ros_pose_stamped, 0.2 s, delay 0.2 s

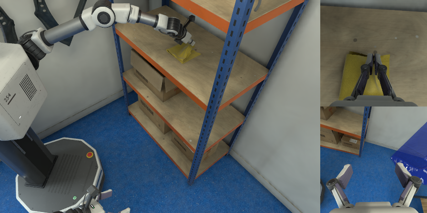R 598 -322 934, 63 57 -52, 76 -57 30, 96. L 809 532 1012, 48 50 -72, 72 -69 0, 3. Camera 761 -547 1763, -7 63 -78, 99 12 1
right_pose: {position: {x: 0.5981, y: -0.3221, z: 0.9335}, orientation: {x: -0.746, y: -0.453, z: -0.480, w: 0.090}}
right_gripper: {position: 0.0960}
left_pose: {position: {x: 0.8095, y: 0.5322, z: 1.0117}, orientation: {x: -0.854, y: -0.363, z: -0.343, w: 0.147}}
left_gripper: {position: 0.0034}

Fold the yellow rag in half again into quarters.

right_pose: {position: {x: 0.5984, y: -0.3217, z: 0.9335}, orientation: {x: -0.745, y: -0.453, z: -0.481, w: 0.090}}
left_pose: {position: {x: 0.8231, y: 0.5292, z: 0.9786}, orientation: {x: -0.849, y: -0.373, z: -0.343, w: 0.150}}
left_gripper: {position: 0.0000}
